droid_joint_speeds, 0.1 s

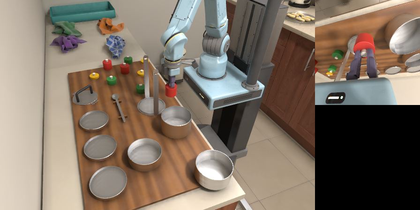R joints -34 17 -2 124 -11 45 20, 389 206 993, 0 0 -100, 0 100 0, 14. Torso joints 527. Base. Camera 730 971 1544, -27 -74 -62, -94 34 0

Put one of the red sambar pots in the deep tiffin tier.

[-0.36, 0.21, 0.08, -0.54, -0.15, 0.39, 0.35, 1.00, 0.000, 0.000, 0.000, 0.00]
